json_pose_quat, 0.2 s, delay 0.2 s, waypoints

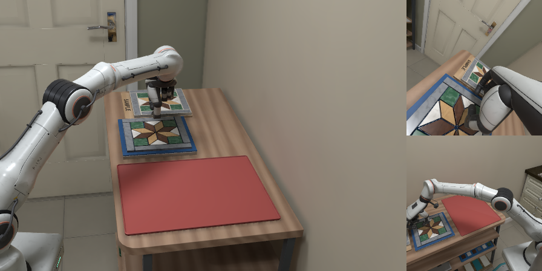R 404 698 67, 0 0 -100, -22 97 0, 20, tips 25 38 155, 24 95 157, 9 63 92, -14 60 81, -31 58 74. Base. Camera 520 -858 891, 4 86 -50, 100 -1 6
{"arm": {"position": [0.404, 0.698, 0.067], "rotation": [0.001, -0.112, 0.994, 0.002], "gripper": 0.020, "thumb": [0.025, 0.038, 0.155], "index": [0.024, 0.095, 0.157], "middle": [0.009, 0.063, 0.092], "ring": [-0.014, 0.060, 0.081], "little": [-0.031, 0.058, 0.074]}, "base": [0.000, 0.000, 0.000]}

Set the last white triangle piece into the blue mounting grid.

{"arm": {"position": [0.433, 0.679, 0.117], "rotation": [-0.002, -0.109, 0.994, 0.000], "gripper": 0.018, "thumb": [0.024, 0.039, 0.155], "index": [0.024, 0.094, 0.157], "middle": [0.008, 0.062, 0.105], "ring": [-0.014, 0.058, 0.091], "little": [-0.030, 0.056, 0.080]}}
